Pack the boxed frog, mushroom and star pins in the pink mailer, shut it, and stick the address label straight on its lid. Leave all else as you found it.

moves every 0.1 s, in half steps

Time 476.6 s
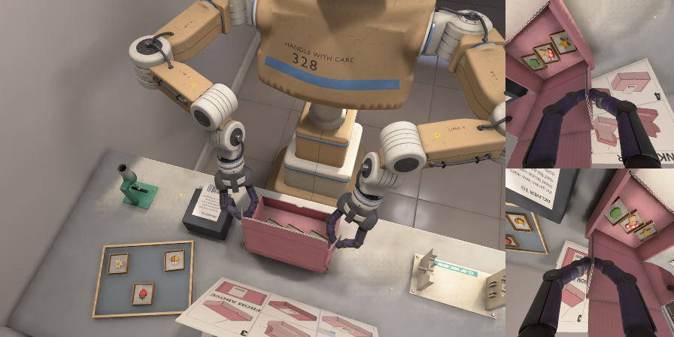C561 R475722338505590456600500510000t500495645i500508646e432652405 L531722319470590467573500431000t500505645i500492645e605652346

R536506517488538500500e539476479 L481506536492462508500e454476507
R539516527482532500500e537484479 L485516546486468510500e460486507
R537528541476520501500e526498485 L497530556480480512500e468494505
R529542551476508501500e520506488 L509542558480492514500e478514501
R521552551476500501500e514522488 L513554554480500514500
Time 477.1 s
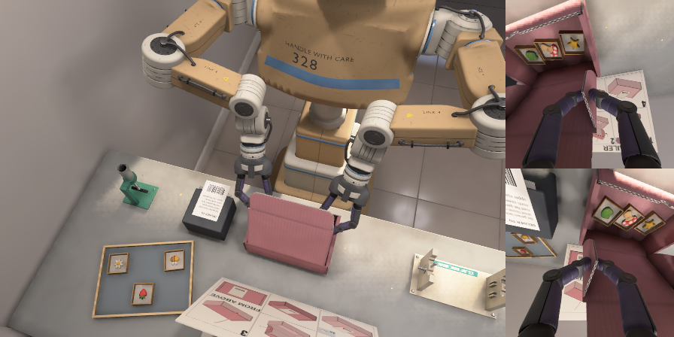C561 R481728347494581441600500490000t500495645i500509646e439649401 L530728330469580449585500448000t500505645i500492646e597649347

R517558546478496501500 L513560546482504512500
R513554536480494500500 L511556538484506510500
R509542526486494502500 L509544526488506508500
R508526516492496502500 L504528518492504504500
hold
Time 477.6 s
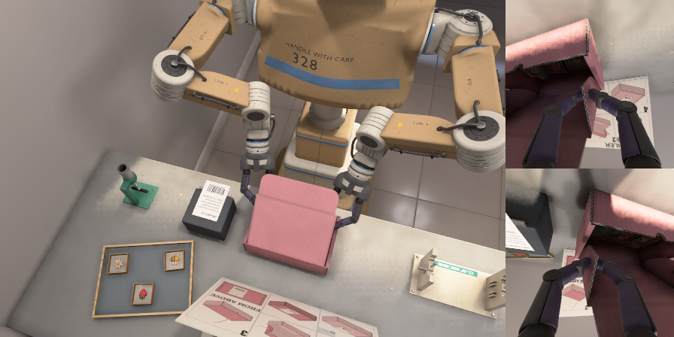C561 R483739353495572431600500493000t500495645i500509646e442658398 L533738336462572442584500445000t500505645i500492646e594660347

hold
R504498504500498500500
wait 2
R504498504
Lt500485493i500523488
Rt500518490i500470481 L500498506t500495498i500508497
L500498508t500501500i500499500
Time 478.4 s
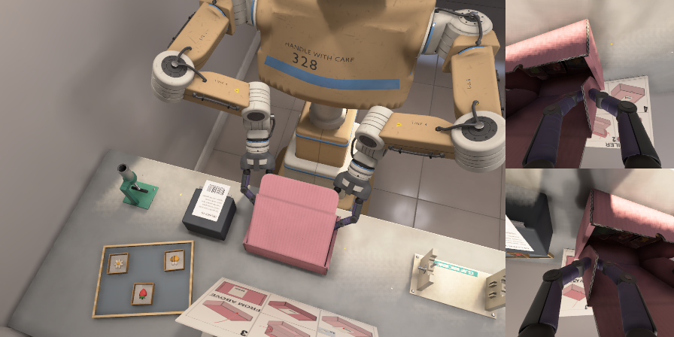C561 R483739353495572430600500493000t500495645i500509646e441659398 L533738336462572442584500445000t500506645i500491646e594660347

L502498510t500503500i500497500
L502496512502502498500t500504499i500495499
L508492520504504498500t500518500i500483500e500476502
L519486530506506496500t500523499i500483500e500460504
L543476537510510492500t500522499i500487501e526450501
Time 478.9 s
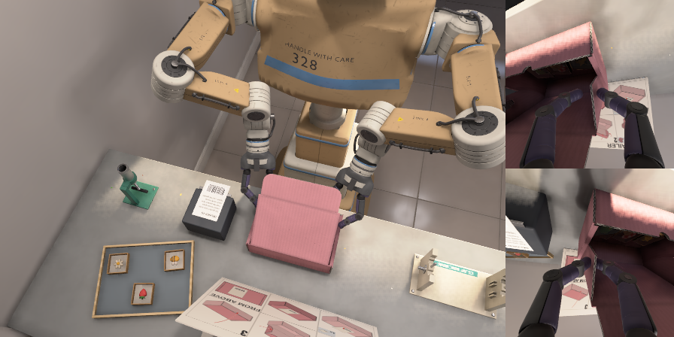C561 R484738353496572430600500494000t500496645i500509646e442659398 L534737340461574445582501443029t500523646i500478646e593655347

L565468534514514488500t500509499e572454498
L582460514512522480500t500499500e628468497
L580458490507534474500t500495501e650476508
L547456471493554468500t500496501e626490513
L507462464481572462500
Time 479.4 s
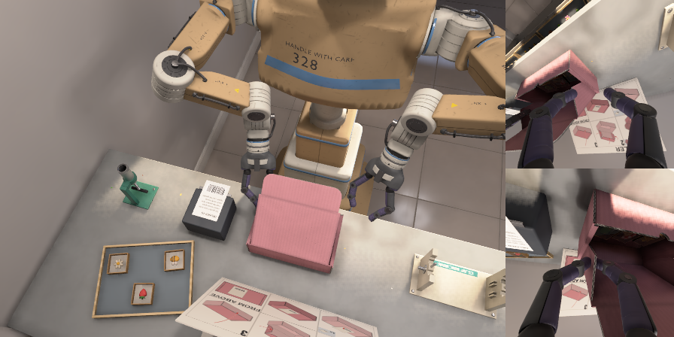C561 R484739353496572431600500494000t500496645i500509646e441659398 L551729341463583458564490424040t500529646i500473647e619647348

L487460458475582459500
L485462458475580459500
L485462458473580461500
L483464458471582461500
L471476461469582463500e470480501
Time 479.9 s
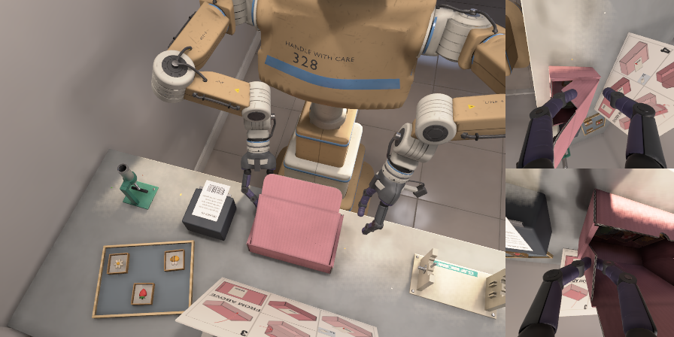C561 R484738353496572431600500494000t500496645i500509646e442659398 L548720330466587465492460409040t500529646i500473647e622643350

L455490461467584465500e456486497
L441506461465582469500e446502491
L431516460463582473500e442508491
Rt500517491i500469480 L427522460463582475500e440514491
L427524460461584475500
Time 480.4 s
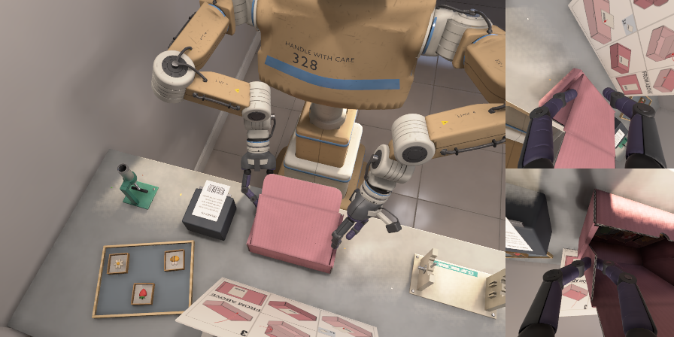C561 R484739353496572431600500494000t500496645i500509646e442659398 L533722319465586464425451455040t500529646i500473647e608642349

L427522462461582475500
L427528464461580475500
L425544472462576483500
L426564482464570495500
L432580494468560505500
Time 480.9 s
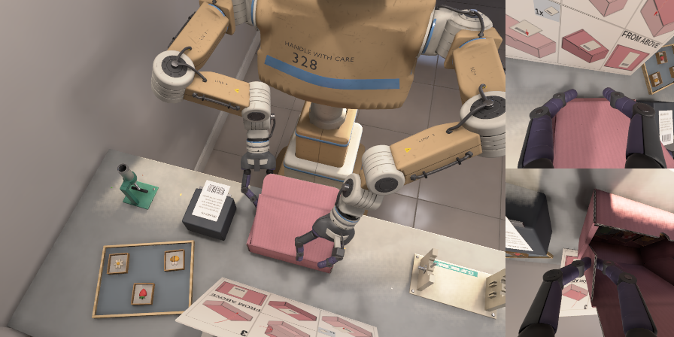C561 R484739353496572431600500494000t500496645i500509646e442659398 L514732310455582465411463528040t500529646i500473647e593649348

L436586502472552511500
L450580509478538513500
L466564515486524510500
L482544516
L490530514
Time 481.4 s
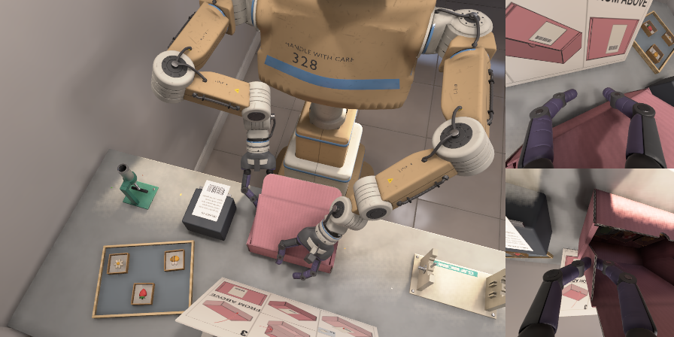C561 R484739353496572431600500494000t500496645i500509646e442659398 L502750311440573468426465558040t500529646i500473647e588666348

L498514510
hold
hold
hold
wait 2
Rt500516492 L500496500
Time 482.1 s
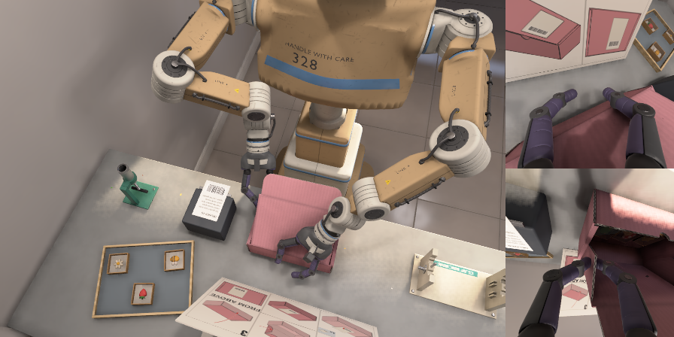C561 R484739353496572430600500494000t500496645i500509646e442659398 L501752312440573468427464558040t500529646i500473647e588668348

hold
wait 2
R500498504t500508496i500483491
R500498506t500500499i500499500
R502496508502500500500t500498500i500502500
R502494512502498500500t500496500i500504500
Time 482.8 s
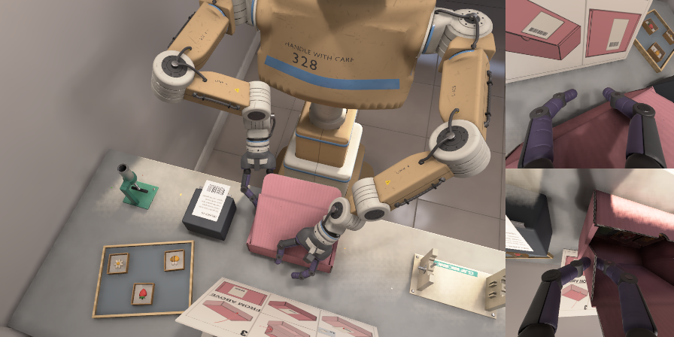C561 R484738354496572431600500494001t500493645i500511647e442658398 L501752312440573468427464558040t500529646i500473647e588668348

R507490522504494500500t500488500i500510499
R511484536508490500500t500484501i500512500
R519472552516490496500t500488500i500507500e500444508 L502498504498500500500
R526460561520494490500t500495501e502428512 L504498504
R531454557524504483500e498432516 L508498506496498500500
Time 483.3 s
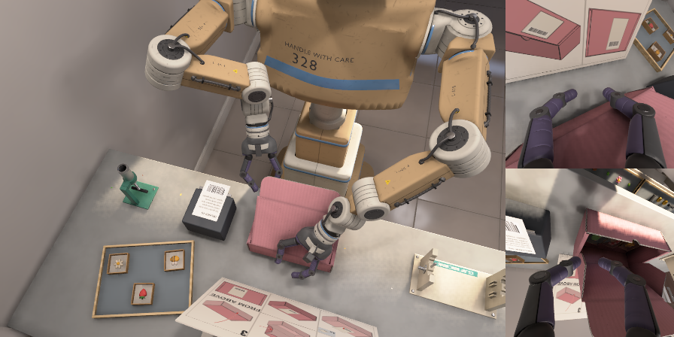C561 R488733364504579439600495500026t500478646i500521646e442649400 L501752312440573468426465558040t500529646i500473647e588667348

R533450547523514477500 L512498506496496502500
R535446537523520473500 L512500506496496502500
R537440531523520473500 L512500504496496502500
R542422513522514481500 L508498504496496502500
R550406495518508490500 L506498504
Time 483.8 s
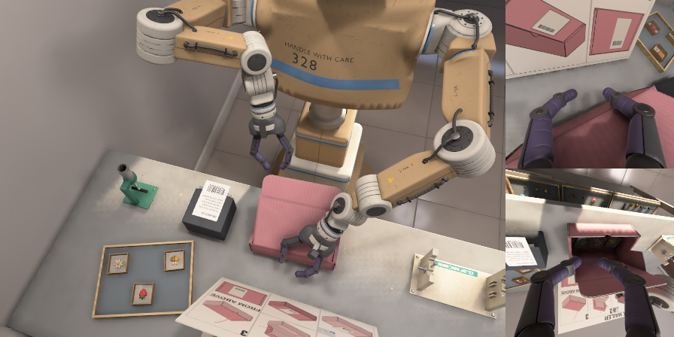C561 R497717371512588454596478483025t500479646i500521646e441635405 L504752313441572464425466556040t500529646i500473647e590667347

R553402473516504494500
R551418457514504498500
R542450435512502500500
R536488423510502502500e553504475
R528520429508502502500e549520469
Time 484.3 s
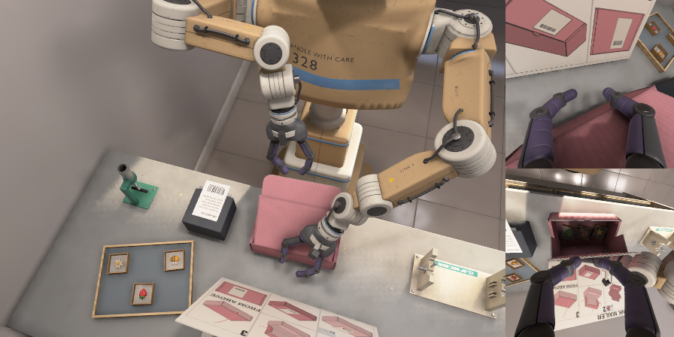C561 R508705357512593464596480478025t500479646i500521646e451627405 L504752313441572464425466556040t500529646i500473647e590667347

R523542451506500500500e541532469 L500498504498500502500
R516556488504500500500 L500496504496500502500
R512564516502500498500 L500496504494500502500e508512500
R513566536502500498500 L500494502492500502500e510518500
R511564540502500498500e498548482 L500496504490500504500e510522502
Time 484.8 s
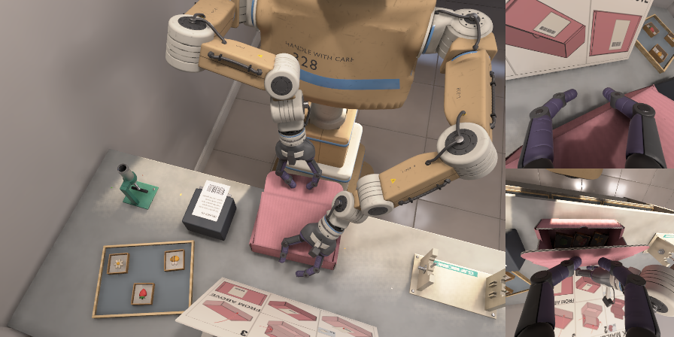C561 R512720357512594468595480478025t500479646i500521646e457635398 L504752313440569461425467558040t500529646i500473647e592669347

R511564540504500498500e498554482 L500496502486500504500
R509562534504500498500 L500498502486500504500
R507538522 L500496502490500504500
R502514512
L500496502498500500500
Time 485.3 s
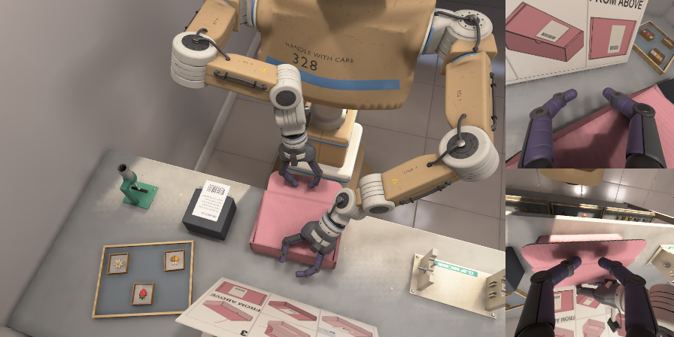C561 R514730362513595470595480477025t500479646i500521646e457644395 L504751313438564456426470560040t500529646i500473647e593671347

hold
R500498502
hold
hold
R502526510502500500500 L500496504494500502500
R504552516504500498500t500500499 L500496504490500504500
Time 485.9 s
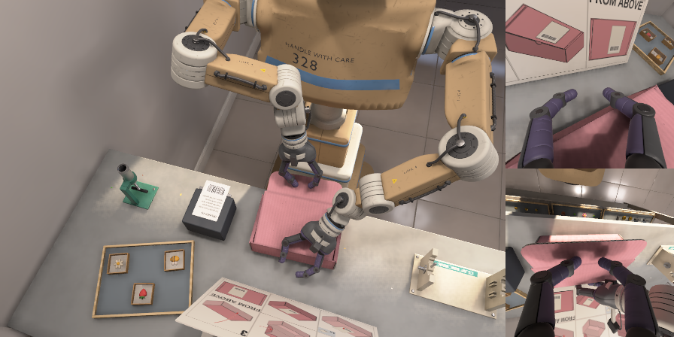C561 R514732363513595471595480477025t500479646i500521646e457645395 L504751313438564455426471561040t500529646i500473647e593671347

R504564518504500498500 L502498504488500504500
R504562514504500498500t500499500 L502498502490500502500
R502558512 L500498504492500502500
R502552510504500498500
R502550512e502536496
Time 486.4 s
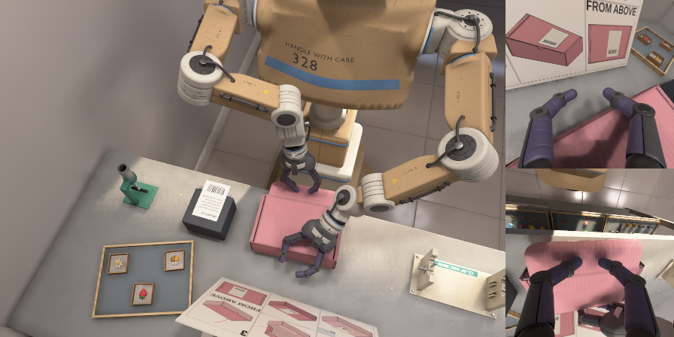C561 R515746366514596474595480476023t500481644i500521646e458656393 L504751313436559450427473563040t500529646i500473647e594673347

R502556512504500498500e504536496
R502558510t500494503
R500550506502500498500t500493503 L500498502
R496520496t500492503 L500498502502500498500
R494484486502500498500t500495502 L500496502506500498500
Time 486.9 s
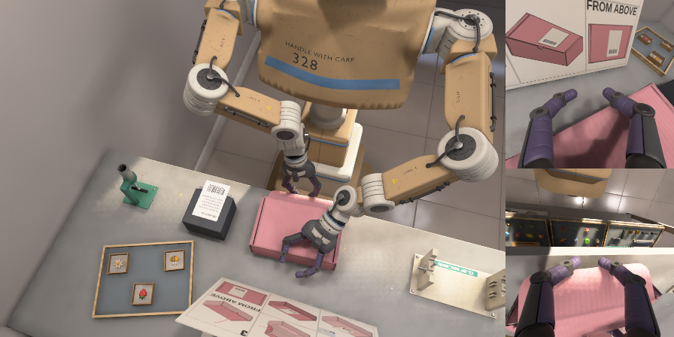C561 R516758367515596477595480476027t500477646i500521646e459664392 L504751313436559451427473562039t500528646i500473647e594673347

R492462482 L500498504508500496500
R491454478t500499501i500500501 L502500506510500496500
R491452476500502500500 L502500508508502496500
R489452472t500501500 L502500506506502498500
R489456470t500502499 L500500506504502498500
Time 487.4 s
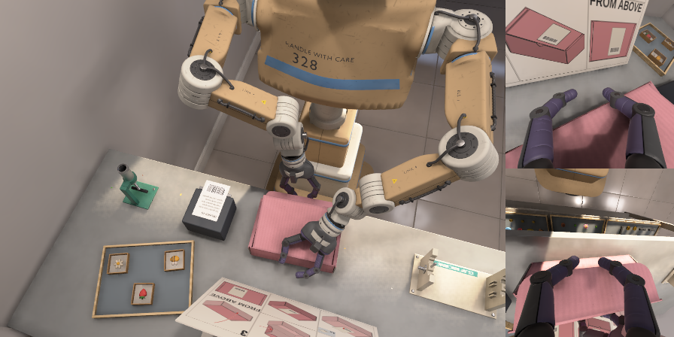C561 R514749362515596478595480476028t500476648i500521647e458658393 L504751312438564455426470560039t500528646i500473647e593671347

R489462468498500500500i500499500
R487472466494500502500t500502499 L500500506498502500500
R487482464490502502500 L502498506490500502500t500501500
R491490476488502504500t500502499 L502498508482500504500
R494494488484502504500i500499499 L500498508474502507500
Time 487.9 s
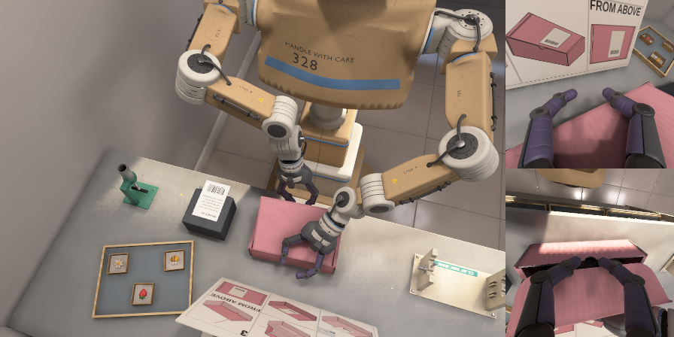C561 R512744355514596474595480477026t500478646i500521647e457654393 L504750312437560451426472561039t500528646i500473647e594672347

R496494494482500506500 L500500510470504509500
R498492494482500504500i500499499 L502502510470502509500
R498492492484500504500 L502502510472502509500t500503501
R500494496486500502500 L502502510476502507500
Ri500501500 Lt500503501
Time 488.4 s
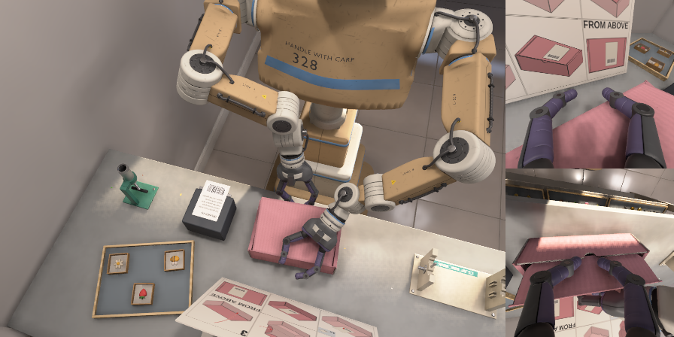C561 R511744354510592462596480479024t500479646i500520646e458655393 L504749312434546441428481566039t500528646i500473647e593676348

Rt500501500 L500504510492500502500t500503500
R498494500
L500504508496502502500t500503500
hold
hold
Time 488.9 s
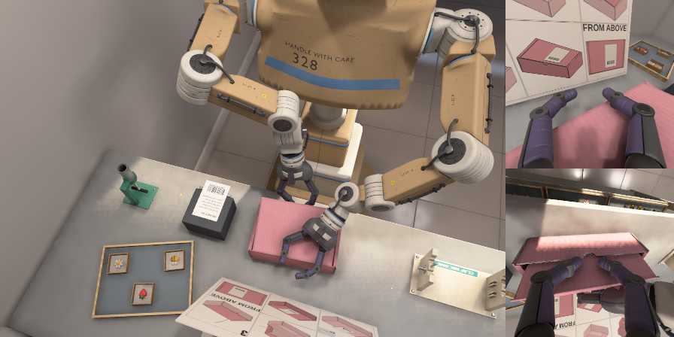C561 R511744354511592461596480479024t500480646i500521646e458655393 L504749312433544439428482567039t500528646i500473647e593677348

R494488514496496502500e498486502 Lt500497500i500505500
R491478528494492502500 L502504508t500496500
R489458530494490502500 L514494500504498498500t500495500i500505500
R490442518496492502500t500499500 L530484489514494496500t500495500i500505500
R492434496 L544468483526492493500t500495500i500505500
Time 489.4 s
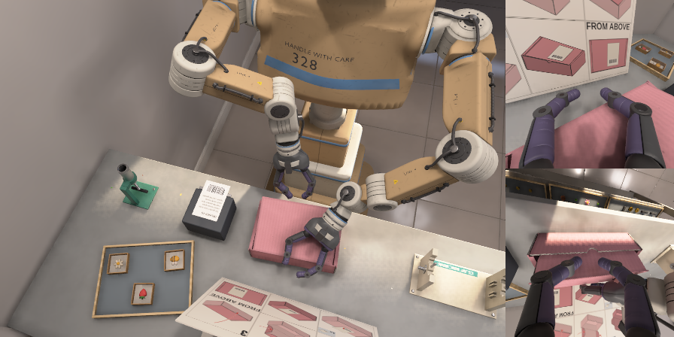C561 R509737358512590458597481485024t500480646i500521646e455648395 L506748311435547441426480565029t500523646i500478647e595675347

R493442476 L550456487536490491500t500495500i500505500
R491472456 L546448511544490489500t500495500i500505500
R487504446 L541444535552492487500t500495500i500505500
R487526456 L537442551558492485500t500495500i500505500
R491536478 L535444555560492485500t500495500i500506500
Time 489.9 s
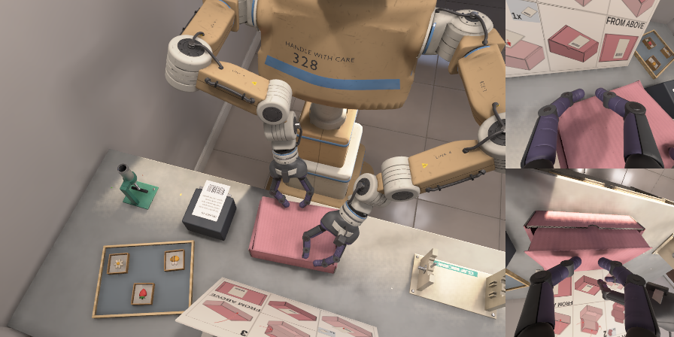C561 R507733348511590459597481486025t500479646i500521646e454647395 L518737315444572460420464548014t500516646i500485647e606658346

R498540498e502526494 L529452551552494487500t500495500i500506500
R502542512 L523462539540496489500t500495500i500506500
R502540516 L513476524524498491500t500495500i500506500
R502538514t500499501 Lt500495500i500506500
R500530512 Lt500495500
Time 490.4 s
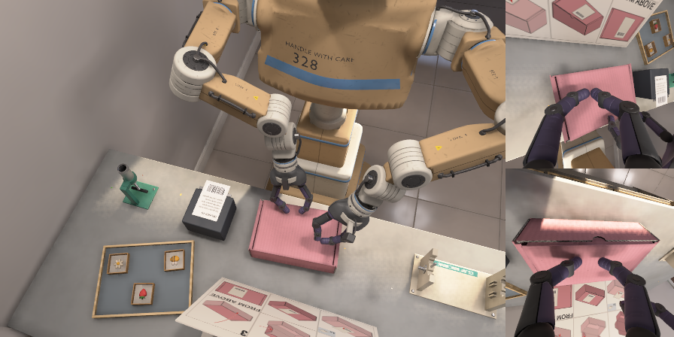C561 R507743349511590458597481486024t500480646i500521646e455654394 L523730324451585481416459534000t500508646i500493647e608650347

R500524510t500498501 Lt500496498i500506497
R502514508 Lt500489495i500516492
Lt500495498i500509496
Rt500495502 Lt500496499i500507498
Lt500497499i500506498
